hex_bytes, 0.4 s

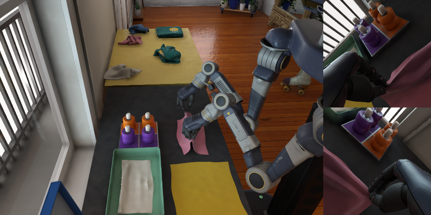R 119 766 1016, 0 100 0, -98 0 -20, 0, tips 16 39 123, 24 50 125, 7 51 124, -11 43 56, -22 42 51. L 129 766 817, 0 100 0, 100 0 -10, 0, tips 15 -36 126, 25 -49 125, 8 -51 126, -10 -43 56, -22 -42 51. Base. Camera 848, 0 60 80, 100 0 0

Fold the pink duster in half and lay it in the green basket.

7F38506B2800800800FFF8008008008008008008008008008008008008008008007EF7AE6AF800800800FFF8007F17FF800800800800800800800800800800800800800800800
